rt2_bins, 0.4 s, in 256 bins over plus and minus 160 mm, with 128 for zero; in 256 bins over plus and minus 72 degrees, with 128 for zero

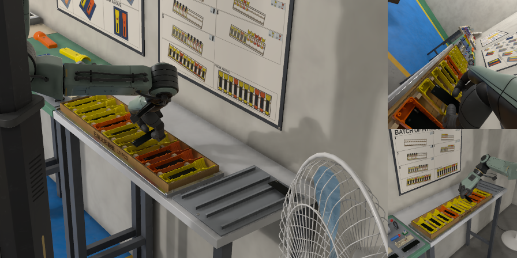R 360 -166 50, 30 -14 -94, 52 85 4, 10, tips 22 35 129, 24 75 131, 8 52 81, -13 49 73. Base. Camera -1048 -807 870, 83 31 -46, 36 -93 2

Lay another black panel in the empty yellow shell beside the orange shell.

0 128 128 122 126 130 131 255 128 128 128 128 128 128 128 128 128 128 128 128 128 128 128
